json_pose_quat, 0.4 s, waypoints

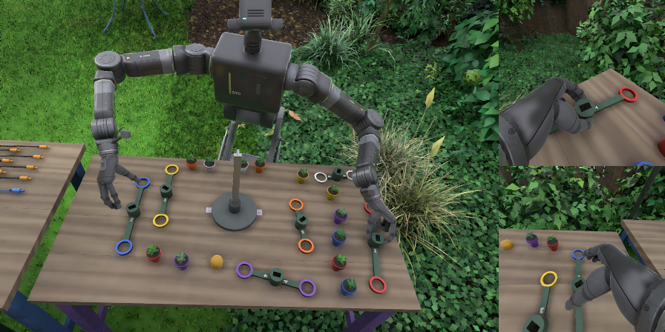R 614 -278 121, 5 53 -85, 99 -10 0, 96, tips 15 -12 123, 21 106 124, 4 106 125, -13 107 122, -28 104 102. L 497 591 35, 64 -6 -76, -10 -99 -1, 40, tips 15 -18 125, 24 -73 126, 6 -73 126, -10 -40 67, -22 -39 59. Base. Camera 1155 214 998, -66 -11 -74, -24 97 7
{"right": {"position": [0.614, -0.278, 0.121], "rotation": [0.185, -0.714, -0.644, -0.204], "gripper": 0.096, "thumb": [0.015, -0.012, 0.123], "index": [0.021, 0.106, 0.124], "middle": [0.004, 0.106, 0.125], "ring": [-0.013, 0.107, 0.122], "little": [-0.028, 0.104, 0.102]}, "left": {"position": [0.497, 0.591, 0.035], "rotation": [0.015, 0.938, -0.049, 0.343], "gripper": 0.040, "thumb": [0.015, -0.018, 0.125], "index": [0.024, -0.073, 0.126], "middle": [0.006, -0.073, 0.126], "ring": [-0.010, -0.040, 0.067], "little": [-0.022, -0.039, 0.059]}, "base": [0.000, 0.000, 0.000]}

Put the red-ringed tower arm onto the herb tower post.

{"left": {"position": [0.496, 0.591, 0.035], "rotation": [0.019, 0.938, -0.052, 0.343], "gripper": 0.022, "thumb": [0.017, -0.043, 0.119], "index": [0.023, -0.063, 0.123], "middle": [0.006, -0.063, 0.123], "ring": [-0.010, -0.040, 0.064], "little": [-0.021, -0.039, 0.057]}}
